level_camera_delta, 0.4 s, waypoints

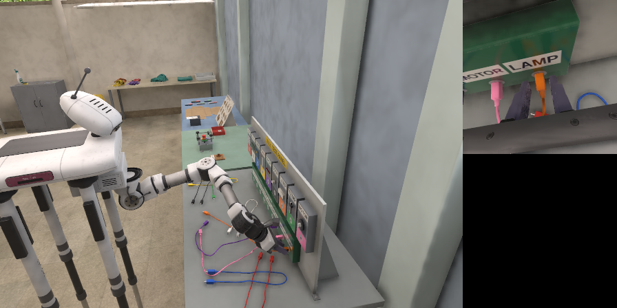R 168 810 848, 70 70 13, 18 0 -98, 30. Base. Camera 879, -2 42 91, 100 4 0

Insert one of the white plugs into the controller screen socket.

R490491498500502500499 B500500500
